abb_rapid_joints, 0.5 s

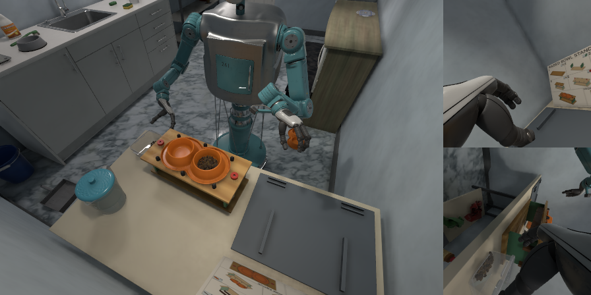R joints -9 33 2 120 62 -38 -102, 469 -268 75, 85 -11 -52, 13 99 1, 96, tips 15 -17 121, 21 110 122, 4 111 123. L joints 24 25 -17 129 -39 -98 64, 511 369 240, 53 36 -77, -36 -72 -59, 52, tips 15 -13 124, 21 -80 125, 4 -80 125. Torso joints 279. Base. Camera 1029 344 787, -59 -28 -76, -41 91 -3
T_ROB_R: MoveAbsJ [-9.2,33.2,2.1,120.3,61.9,-38.0,-101.8], vmax, fine, tool0;
T_ROB_R: g_MoveTo 96.0;
T_ROB_R: Set_thumb [15.0,-16.8,120.7];
T_ROB_R: Set_index [21.1,109.8,121.9];
T_ROB_R: Set_middle [4.2,110.7,122.8];
T_ROB_L: MoveAbsJ [24.0,24.7,-17.0,129.5,-38.8,-97.7,64.0], vmax, fine, tool0;
T_ROB_L: g_MoveTo 52.0;
T_ROB_L: Set_thumb [14.8,-13.1,124.3];
T_ROB_L: Set_index [21.3,-80.0,125.5];
T_ROB_L: Set_middle [4.1,-80.2,125.0];
Set_torso [278.6];
Set_base [0.0,0.0,0.0];

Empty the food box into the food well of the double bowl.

T_ROB_R: MoveAbsJ [3.3,32.0,-4.9,103.8,67.8,-35.6,-111.1], vmax, fine, tool0;
T_ROB_R: Set_thumb [15.0,-18.2,120.5];
T_ROB_R: Set_index [21.2,111.6,121.2];
T_ROB_R: Set_middle [4.2,112.1,122.7];
T_ROB_L: MoveAbsJ [23.9,24.7,-17.0,129.4,-38.8,-97.7,64.1], vmax, fine, tool0;
T_ROB_L: g_MoveTo 51.8;
T_ROB_L: Set_thumb [14.8,-13.5,124.2];
T_ROB_L: Set_index [21.5,-79.8,125.4];
T_ROB_L: Set_middle [4.1,-79.5,124.9];
Set_base [0.2,0.0,0.0];
